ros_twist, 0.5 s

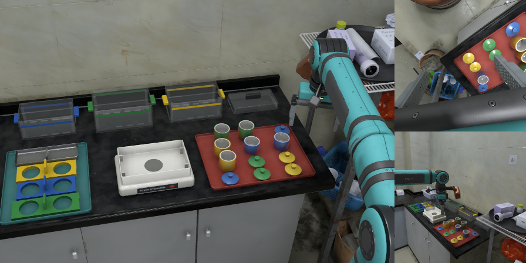R 478 89 1030, 0 0 -100, 0 100 0, 110. Base. Camera -633 238 1893, 75 12 -65, 18 -98 2

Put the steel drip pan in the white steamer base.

twist: {linear: {x: -0.001, y: -0.004, z: 0.000}, angular: {x: 0.01, y: 0.00, z: 0.00}}
gripper: {position: 0.110}
cmd_vel: {linear: {x: 0.007, y: 0.053}, angular: {z: 0.000}}
